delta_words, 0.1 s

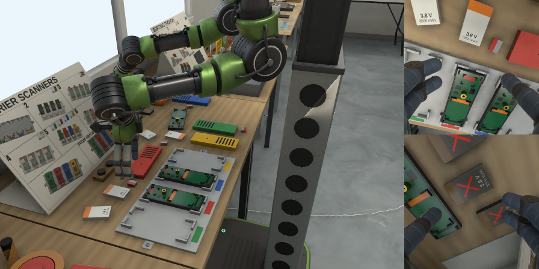R -283 555 1144, 1 100 -1, 74 -1 -67, 68, tips 0 -43 145, 12 42 146, -12 42 147. L -189 515 703, 0 100 0, 9 0 100, 67, tips 0 43 145, 12 -41 146, -12 -42 147. Base. Camera 623, 0 52 86, 100 0 0

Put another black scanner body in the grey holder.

R left 33 down 8 away 55 ccw 16 tipleft 1 close 1t500500500i500500500m500500500 L right 0 tipaway 0 open 1i500500500m500500500 B500500500
